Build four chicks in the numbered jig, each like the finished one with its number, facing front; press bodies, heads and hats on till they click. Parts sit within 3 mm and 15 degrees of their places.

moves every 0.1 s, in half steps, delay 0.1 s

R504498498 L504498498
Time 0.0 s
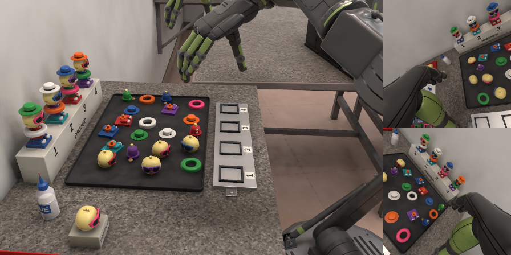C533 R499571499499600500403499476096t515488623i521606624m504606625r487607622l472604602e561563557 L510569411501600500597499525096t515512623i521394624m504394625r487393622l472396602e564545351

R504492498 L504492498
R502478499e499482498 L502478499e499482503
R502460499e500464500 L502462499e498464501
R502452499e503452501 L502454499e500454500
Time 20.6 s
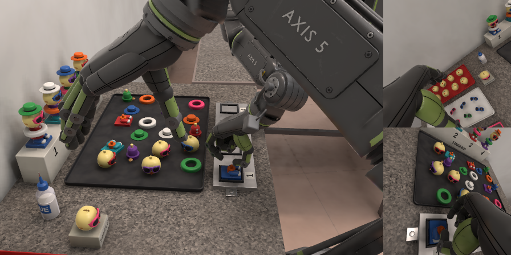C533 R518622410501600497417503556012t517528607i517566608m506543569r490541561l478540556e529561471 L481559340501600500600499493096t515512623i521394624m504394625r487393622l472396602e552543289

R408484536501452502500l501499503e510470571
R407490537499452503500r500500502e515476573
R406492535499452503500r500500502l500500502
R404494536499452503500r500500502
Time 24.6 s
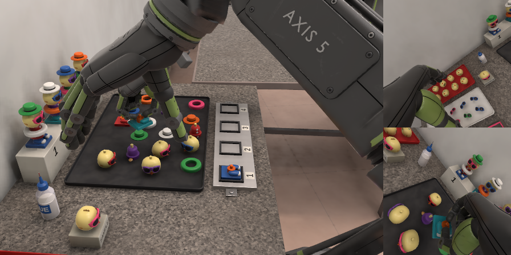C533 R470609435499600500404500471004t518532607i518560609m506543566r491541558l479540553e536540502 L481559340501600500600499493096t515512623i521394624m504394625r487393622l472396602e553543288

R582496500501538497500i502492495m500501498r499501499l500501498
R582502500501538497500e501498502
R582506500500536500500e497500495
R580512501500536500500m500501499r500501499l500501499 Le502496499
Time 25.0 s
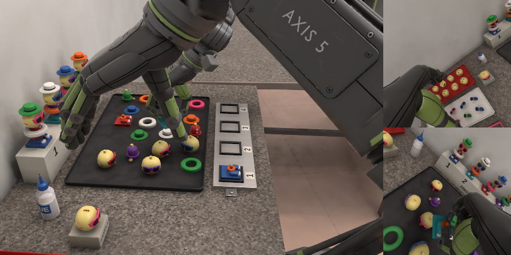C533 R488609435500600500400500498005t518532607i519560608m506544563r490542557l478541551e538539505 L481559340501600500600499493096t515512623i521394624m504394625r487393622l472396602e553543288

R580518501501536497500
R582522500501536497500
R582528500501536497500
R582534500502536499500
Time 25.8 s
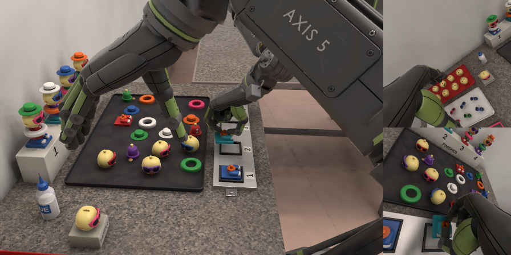C533 R520621434500600500412500547005t518532607i519559608m506545563r490543556l478542551e534551496 L481559340501600500600499493096t515512623i521394624m504394625r487393622l472396602e553542288

R512506501
hold
hold
R503508501496502500500
R505516502491504500500
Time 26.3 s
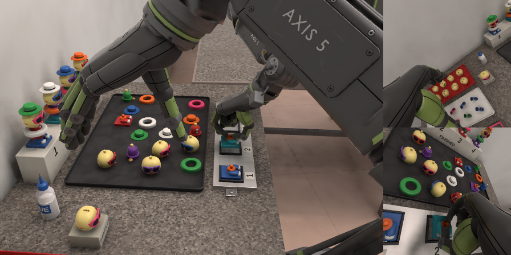C533 R523623434501600500414500551005t518532607i519559608m506545563r490543556l478542551e533555493 L481559340501600500600499493096t515512623i521394624m504394625r487393622l472396602e553542288

R504518503
R504514503
R503506501498500501500
hold
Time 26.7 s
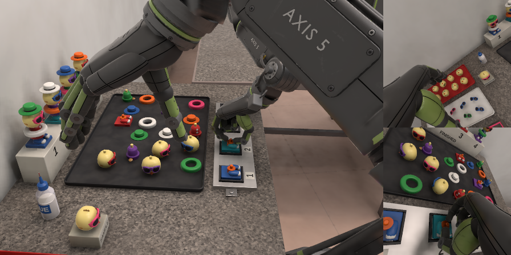C533 R523627434501600496415503552005t518532607i519559608m506545563r490543556l478542551e534558495 L481559340501600500600499493096t515512623i521394624m504394625r487393622l472396602e553542288

hold
hold
R501500502t500503498i500496498
Rt501500500i500499500
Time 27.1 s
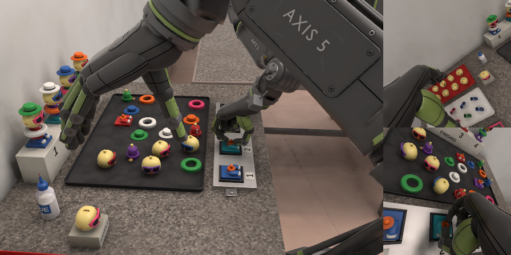C533 R523627434500600496415503552005t518532607i519559608m506545563r490543556l478542551e534558495 L481559340501600500600499493096t515512623i521394624m504394625r487393622l472396602e553542288

Rt500498500i500502500
Rt500495500i500505500
R501498502t499494501i499508500m500499503r500499502l500499501
R499490503t499497500i499505500m500499506r500497503l501497503
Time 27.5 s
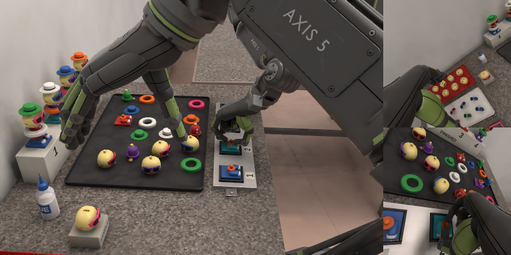C533 R523627434500600496415503552010t518529607i519562608m506545563r490543556l478542551e534558495 L481559340501600500600499493096t515512623i521394624m504394625r487393622l472396602e553542288

R488472508500494500500r500498506l500499504
R472458516501488502500t500501499m500500506r500499504l500499503
R445462529501480502500m500500506r500500503l501499506e516448546
R422476540500470500500r500500502e527448556
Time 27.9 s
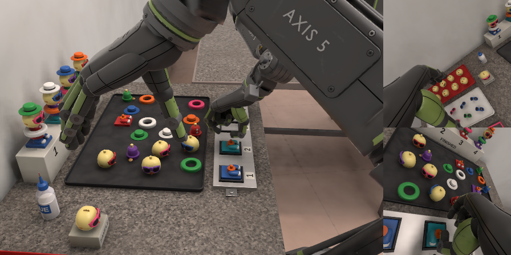C533 R519621436500600496412502547013t517527607i518566608m506544570r490540561l478540555e535554498 L481559340501600500600499493096t515512623i521394624m504394625r487393622l472396602e553542288

R408486545500466500500r500500502e533460559
R405490547501466502500m500500501r500500502e532470551
R405494547501466502500r500500502e526476540
R407494546499466503500m500500501r500500502
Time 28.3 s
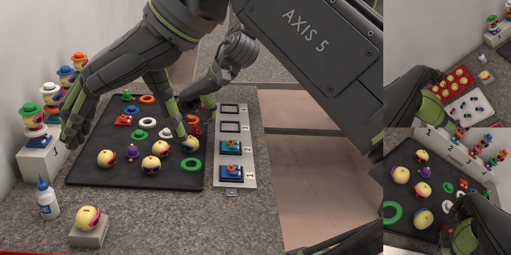C533 R499619446501600497403502524012t517527607i518566608m506544573r490540564l479539559e541545510 L481559340501600500600499493096t515512623i521394624m504394625r487393622l472396602e553543288

R407494546500466504500r500500502
R407500546501466502500
R407500546501466502500e498490496 Le498498501
R407502546501466502500
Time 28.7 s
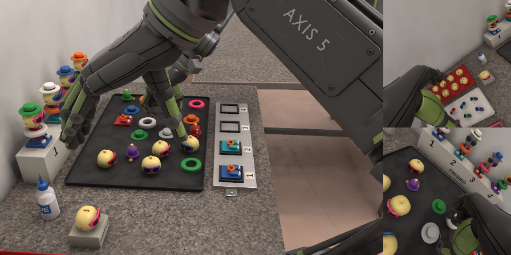C533 R478619455501600498400501498012t517528607i518566608m506544574r490540566l479539559e545542514 L481559340501600500600499493096t515512623i521394624m504394625r487393622l472396602e553542288

R407502543501466502500
R411502541501466502500
R421502539502470504500
R435502532502476504500
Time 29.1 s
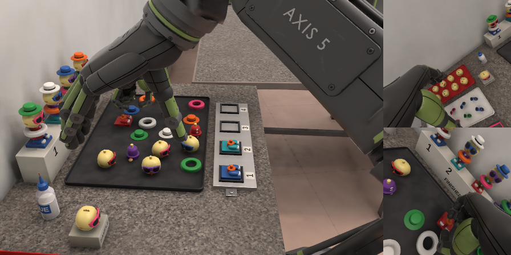C533 R458619465501600500404501474012t517528607i518566608m506544574r490540566l479539559e542542510 L481559340501600500600499493096t515512623i521394624m504394625r487393622l472396602e553542288

R464502518501486502500
R489500505
hold
hold
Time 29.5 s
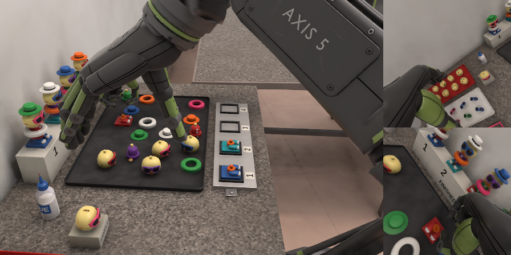C533 R451619468500600500406500465012t517528607i518566608m506544574r490540566l479539559e539547506 L481559340501600500600499493096t515512623i521394624m504394625r487393622l472396602e553542288

R503498501
hold
R503508501
R503530501
R503542501
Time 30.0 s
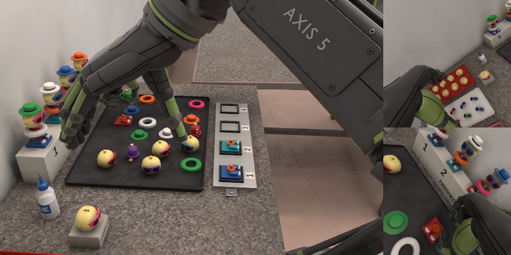C533 R451620468500600500406500466012t517528607i518566608m506544574r490540566l479539559e539547506 L481559340501600500600499493096t515512623i521394624m504394625r487393622l472396602e553542288

R502538499e493520486
R502526499t500505500i500494500
R502512499
hold
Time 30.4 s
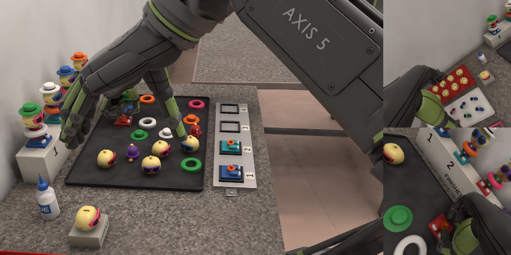C533 R451628468500600500406500465011t517528607i518565608m506544574r490540566l479539559e538552504 L481559340501600500600499493096t515512623i521394624m504394625r487393622l472396602e553542288

Ri501494499
Rt500501500i500499499
hold
Rt500500499i500498499m500500499
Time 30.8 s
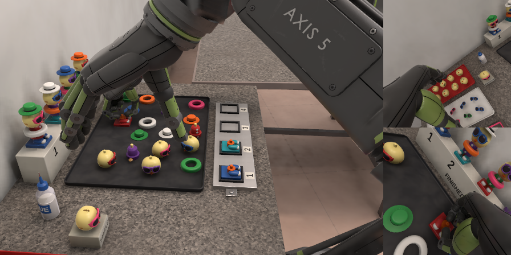C533 R451629468500600500406500466005t517532607i518560608m506544574r490540566l479539559e538552504 L481559340501600500600499493096t515512623i521394624m504394625r487393622l472396602e553542288

Rt501502498i501494498m500500497r500500497l500501498
R510490502t501503498i501494497l500500497
R524470499t501506498i501493497m500500497r500500497
R546456498t500506497i501492496m500500497r500500497l501500498
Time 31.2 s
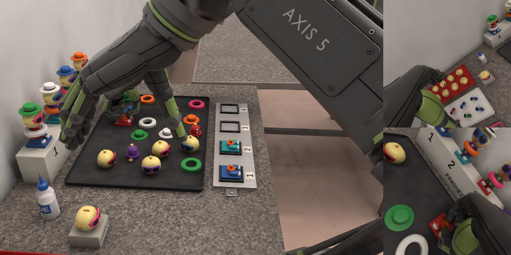C533 R452628468500600500406500466004t518532606i518560608m506544572r490540563l479539557e538551504 L481559340501600500600499493096t515512623i521394624m504394625r487393622l472396602e553542288

R572458492t500507496m500500497r500500497l501501498
R591470491t500507496m500500497l501501498e538458550
R599480489m500500497r500500497l500500498e542470549
R599488489i502491496m500500497l500500498e545482547
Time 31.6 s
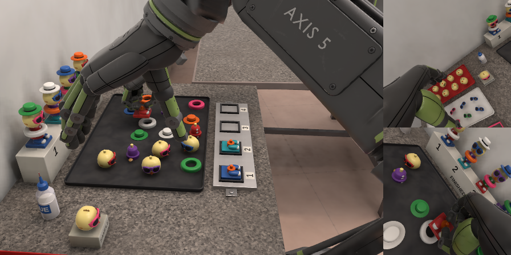C533 R468620466499600500406500466004t518532607i518560608m507544568r490540560l479540555e545542515 L481559340501600500600499493096t515512623i521394624m504394625r487393622l472396602e553542288

R599496489
R599496487m500500497r500501498l500501498
R600500487
R600504487
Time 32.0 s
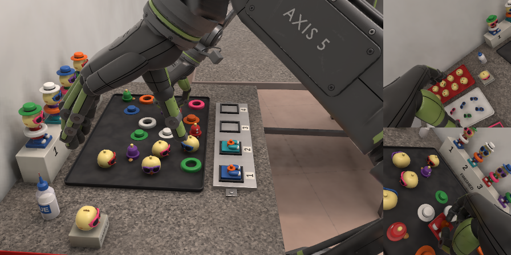C533 R489619463499600500406499466004t518532607i519560609m507544565r490540558l479540552e555541525 L481559340501600500600499493096t515512623i521394624m504394625r487393622l472396602e553542288

R599506489m500501498r499501499l500501499e541508529
R599506489501500497500
R599508487
R590512489r500501499
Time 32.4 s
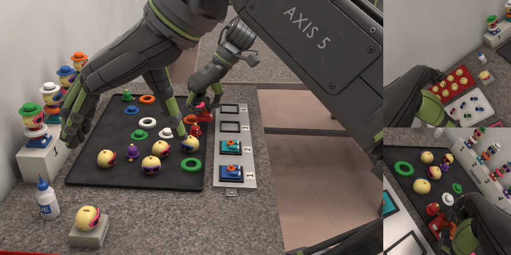C533 R510621461500600501406500466005t518532607i519559609m507545562r490541557l478541551e565543532 L481559340501600500600499493096t515512623i521394624m504394625r487393622l472396602e553542288

R578512491
R555508493499500498500
R527504496
hold
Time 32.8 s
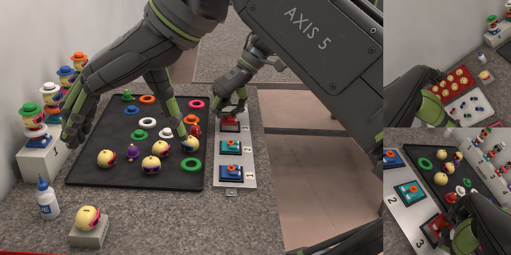C533 R524623459500600500406500466005t518532607i519559609m507545562r490542556l478541551e571548535 L481559340501600500600499493096t515512623i521394624m504394625r487393622l472396602e553542288

hold
hold
hold
hold
hold
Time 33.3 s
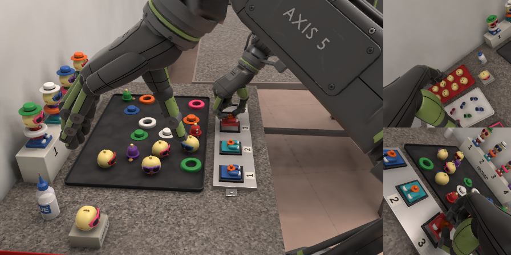C533 R524623459501600500406501466005t518532607i519559609m507545562r490542556l478541551e571548535 L481559340501600500600499493096t515512623i521394624m504394625r487393622l472396602e553542288

hold
R504508498502504504500
R504516498503508505500
R504516500502506504500
R503512501
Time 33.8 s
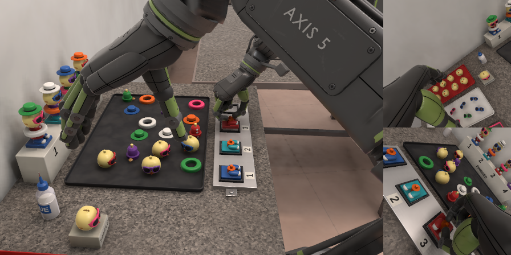C533 R524625459499600501405499469005t518532607i519559609m507545562r490542556l478541551e570550534 L481559340501600500600499493096t515512623i521394624m504394625r487393622l472396602e553542288

hold
R502502499
hold
hold
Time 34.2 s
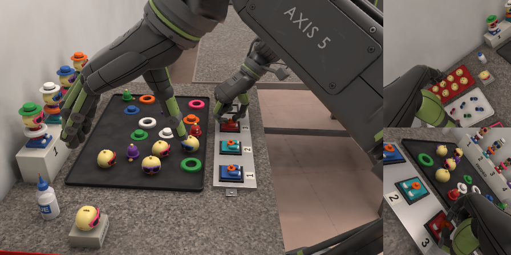C533 R524627459498600502405499470005t517532607i519559609m507545562r490542556l478541551e570551534 L481559340501600500600499493096t515512623i521394624m504394625r487393622l472396602e553542288

R502502499t500503498i500495498
Rt501500500i500499500
Rt500498500i500502500
Rt500495500i500505500
R502498499t500494500i500508500m500499503r500499502l500499501
R501492502t500494500i499506499m500499506r500497503l501497503e498490501
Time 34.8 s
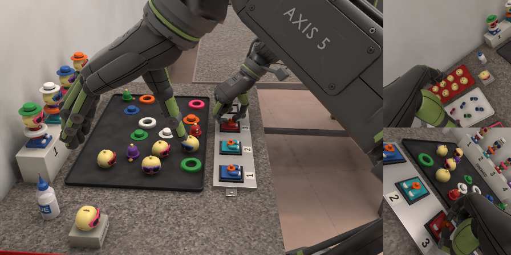C533 R524627459498600502405499470007t517531606i518561608m507545562r490542556l478541551e570551534 L481559340501600500600499493096t515512623i521394624m504394625r487393622l472396602e553542288

R490478507501496502500t500498500i499503499r500499506l500498505e501478502
R477466516500492500500t500501500m500500506r500499504l500499503
R454466529499484498500t500502500i500499500m500500506r500500504l500500502
R434472539499478498500m500500505l501500502
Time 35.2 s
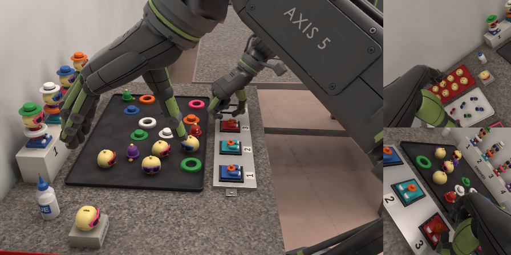C533 R522623460498600502406499467014t517526607i517567608m507544568r490540561l478539555e571547535 L481559340501600500600499493096t515512623i521394624m504394625r487393622l472396602e553542288

R425480543500474500500m500500504r500500502
R422486545500474500500r500500502
R422492545499474498500r500500502l500500502e479482488
R423494547499474498500r500500502
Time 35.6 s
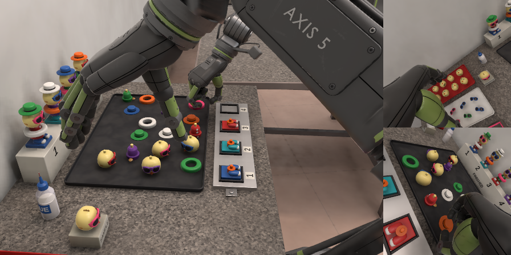C533 R506619469499600501413500450012t517527607i518566608m507544574r490540564l479539557e571540535 L481559340501600500600499493096t515512623i521394624m504394625r487393622l472396602e553542288

R424498546500474500500l500500502e470502484
R425498543499474503500e471526485
R438504537498478501500e470534484
R450504529500482500500
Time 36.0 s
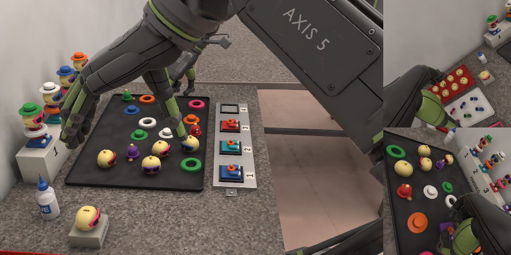C533 R489619479500600501424500435012t517528607i518566608m507544574r490540566l479539559e565541532 L481559340501600500600499493096t515512623i521394624m504394625r487393622l472396602e553542288

R474502515500490500500
hold
hold
hold
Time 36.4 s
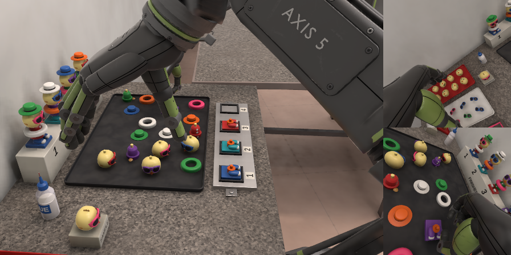C533 R482620483500600500430500429012t517528607i518566608m507544574r490540566l479539559e562545529 L481559340501600500600499493096t515512623i521394624m504394625r487393622l472396602e553542288

R504518498
R504540498
R504544500
R503530501t500505500i500495500
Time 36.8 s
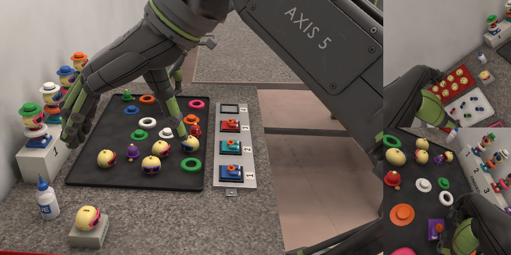C533 R483624483500600500430500429012t517528607i518566608m507544574r490540566l479539559e561547529 L481559340501600500600499493096t515512623i521394624m504394625r487393622l472396602e553542288

R502516499
Ri500495500
Ri500495500
Rt500502500i500495500
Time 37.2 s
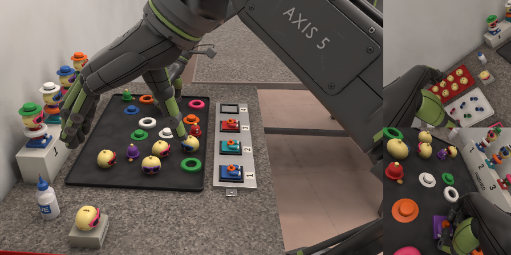C533 R483629483500600500429500429005t517532607i518561608m507544574r490540566l479539559e560549528 L481559340501600500600499493096t515512623i521394624m504394625r487393622l472396602e553542288

Rt500499500i500499500
Rt501501498i501498498m500500499
Rt501504497i501496497m500500497r500500497l501500498
R504496500500502500500t501506496i501494496
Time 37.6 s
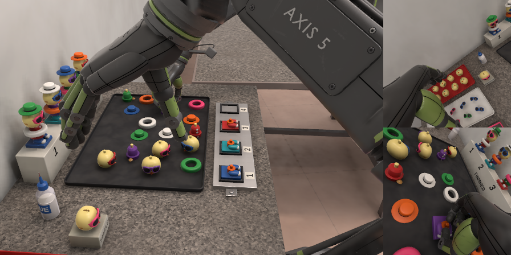C533 R483629483500600500429500429005t517531607i518559608m507544574r490540566l479539559e560549528 L481559340501600500600499493096t515512623i521394624m504394625r487393622l472396602e553542288

R521482501500516500500t500505497i501494497m500500497r500500497l501500497
R538468501500532500500t500507497i501492497m500500497r500500497l501500497
R547470501500538500500m500500497r500500497
R549482500500540500500m500500497r500500497l500500498e537484522
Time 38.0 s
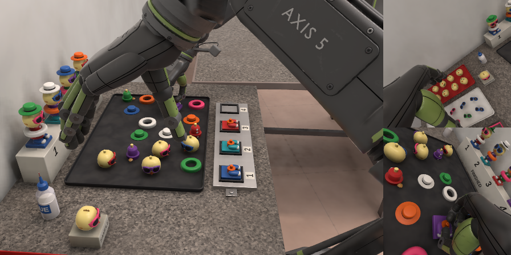C533 R487626483500600500422500438004t518532606i518560608m507544570r490540562l479539556e564544531 L481559340501600500600499493096t515512623i521394624m504394625r487393622l472396602e553542288

R548490499499542498500i502492496m500500497r500500497l500500498e543510524
R555492500499548498500e552532524 Le496504500
R565492502500560500500m500500497r500501498l500501498e553536521
R573494504500568500500
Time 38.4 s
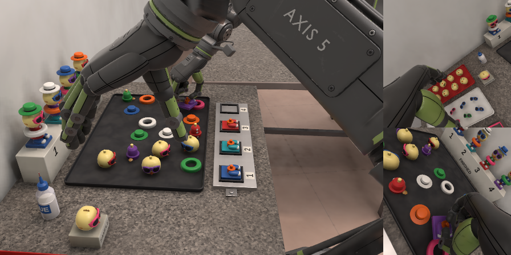C533 R498623483501600500406501465004t517532607i519560609m507544567r491539559l479539554e574545536 L481559340501600500600499493096t515512623i521394624m504394625r487393622l472396602e553543288

R577498503500570500500i501492495m500500497r500501498
R574498502500570500500
R574500502502570499500m500501498r499501499l500501499
R572502501502566499500
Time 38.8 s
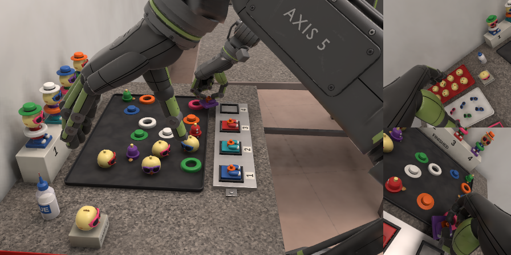C533 R514622483500600499401500516004t517532607i519559608m507544564r491540557l479540552e581550539 L481559340501600500600499493096t515512623i521394624m504394625r487393622l472396602e553543288

R567504501502562499500
R547504501502544499500r500502499l500501499e475512490
R522502500
R506502499499504498500
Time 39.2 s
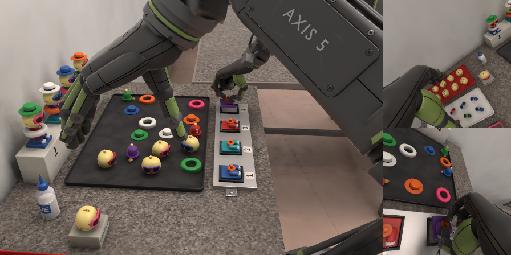C533 R527623484499600500417499555005t517532607i519559608m507545563r490541557l478541551e578554537 L481559340501600500600499493096t515512623i521394624m504394625r487393622l472396602e553543288

hold
hold
R503504501504502498500
R503512501506506499500
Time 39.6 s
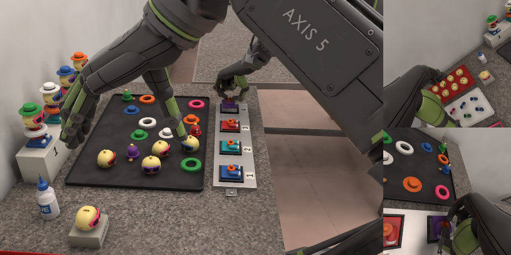C533 R527624484500600500418500557005t517532607i519559608m507545563r490543556l478542551e578554537 L481559340501600500600499493096t515512623i521394624m504394625r487393622l472396602e553543288

R503518501506508499500
R503516501
R502510499
hold
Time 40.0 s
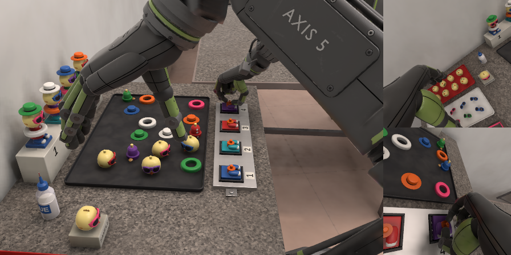C533 R528627484501600503420499560005t517532607i519559608m507545563r490543556l478542551e574556535 L481559340501600500600499493096t515512623i521394624m504394625r487393622l472396602e553543288

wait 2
Rt501504498i501494497
R502502499t500501499i500498499
Rt500499500i500501500
Rt500496502i500504500
R503498501t500494502i500507500m500500501
R503492501t500493502i499506500m500499505r500498503l500499501
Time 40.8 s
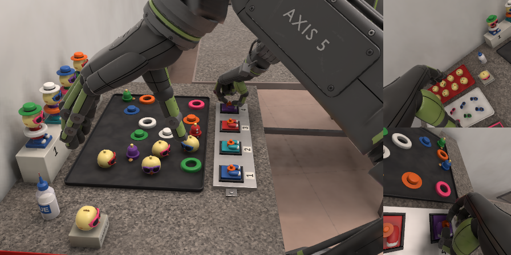C533 R528627484501600503420499560006t517532606i518561608m507545563r490543556l478542551e574556535 L481559340501600500600499493096t515512623i521394624m504394625r487393622l472396602e553543288

R503474501t500493502m500498507r500498506l501498505
R500454500t500499499m500498508r500499505l500498504
R502440499t500502498m500500506r500499503l501499506
R502438499m500501504r500500502l500499504
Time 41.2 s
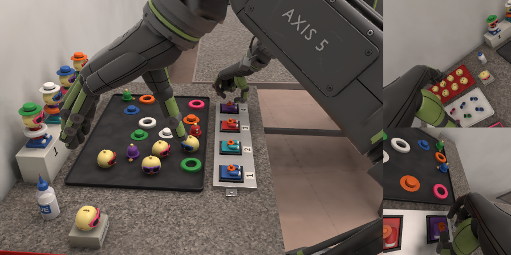C533 R527622484501600503420499560015t517525608i518567608m507543569r490541561l478540555e575554536 L481559340501600500600499493096t515512623i521394624m504394625r487393622l472396602e553543288

R503458501i500499500m500501503r500500502l501499504
Rr500500502l500500502
Rr500500502
Rr500500502
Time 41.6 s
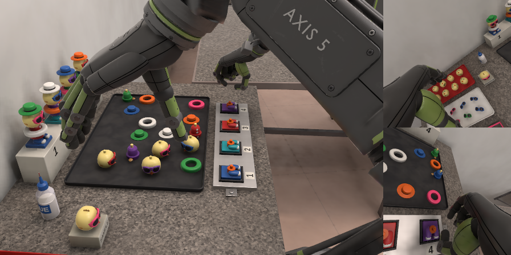C533 R528614484501600503420499560012t517528606i518566608m507544574r490541563l479539559e576551537 L481559340501600500600499493096t515512623i521394624m504394625r487393622l472396602e553543288

hold
Rt501498504i499504506m499500504
Rt501487514i500516515m499502521r500500501
Rt500475518i500531516m498523542
Rt499466513i506531510m500555545
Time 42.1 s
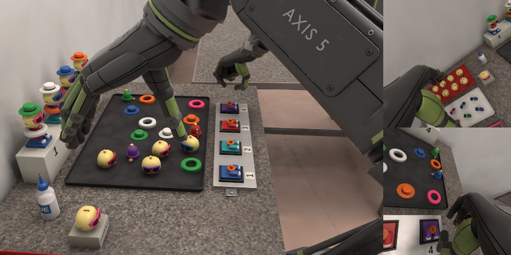C533 R528614484501600503420499560017t518525611i517571615m506543580r490541565l478539559e576551537 L481559340501600500600499493096t515512623i521394624m504394625r487393622l472396602e553543288

Rt500473505i505523502m500554530
Rt498485499i506510499m502541510
Rt498493498i503504499m501518500
Rm501508499
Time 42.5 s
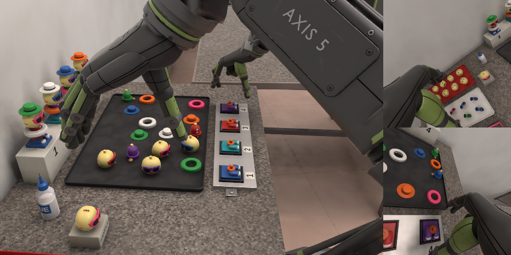C533 R528614484501600503420499560095t517491624i522604625m505598626r490541566l478539559e576551537 L481559340501600500600499493096t515512623i521394624m504394625r487393622l472396602e553543288

hold
R500496500t499511501i500493501m500493500
R498492496500498500500t500517501i500488501m500488500e493488499
R493486490500494500500t500516501i500487501m500488500e490490498
